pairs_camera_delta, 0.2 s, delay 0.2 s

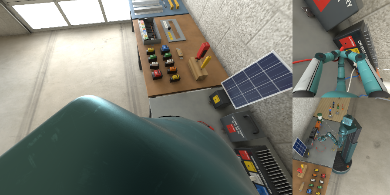R 467 318 576, 87 10 49, 36 55 -75, 0, tips 0 -10 152, 4 3 150, -8 5 153. Base. Head 41 64. Camera 720, 0 -44 -90

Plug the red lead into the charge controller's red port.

position x=-4 y=+2 z=+1 rotation rx=+0.0 ry=-0.2 rz=+0.0 thumb thumb_x=+0 thumb_y=+7 thumb_z=-3 index index_x=-3 index_y=-1 index_z=-2 middle middle_x=+9 middle_y=-5 middle_z=-5 | base forward=+0 left=+0 turn_left=+0.0
